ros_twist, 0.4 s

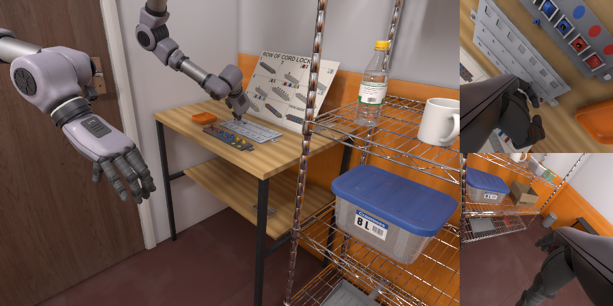R 166 -270 969, 0 0 -100, 100 0 0, 96, tips 15 -12 123, 26 105 124, 5 106 125, -16 106 122, -40 102 103. L 104 497 860, -56 71 -44, -67 -6 74, 4, tips 16 -33 108, 22 -61 110, 5 -43 74, -11 -40 66, -27 -38 59. Base. Camera 528 -640 1273, -32 83 -45, 94 35 -1

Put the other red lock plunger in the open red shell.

right_twist: {linear: {x: 0.000, y: 0.000, z: 0.000}, angular: {x: 0.00, y: 0.00, z: 0.00}}
right_gripper: {position: 0.096}
right_thumb: {thumb_x: 0.000, thumb_y: 0.000, thumb_z: 0.000}
right_index: {index_x: 0.000, index_y: 0.000, index_z: 0.000}
right_middle: {middle_x: 0.000, middle_y: 0.000, middle_z: 0.000}
right_ring: {ring_x: 0.000, ring_y: 0.000, ring_z: 0.000}
right_little: {little_x: 0.000, little_y: 0.000, little_z: 0.000}
left_twist: {linear: {x: 0.006, y: 0.001, z: -0.002}, angular: {x: -0.34, y: 0.91, z: -0.69}}
left_gripper: {position: 0.004}
left_thumb: {thumb_x: 0.000, thumb_y: 0.000, thumb_z: 0.000}
left_index: {index_x: 0.000, index_y: 0.000, index_z: 0.000}
left_middle: {middle_x: 0.000, middle_y: 0.000, middle_z: 0.000}
left_ring: {ring_x: 0.000, ring_y: 0.000, ring_z: 0.000}
left_little: {little_x: 0.000, little_y: 0.000, little_z: 0.000}
cmd_vel: {linear: {x: 0.000, y: 0.000}, angular: {z: 0.000}}
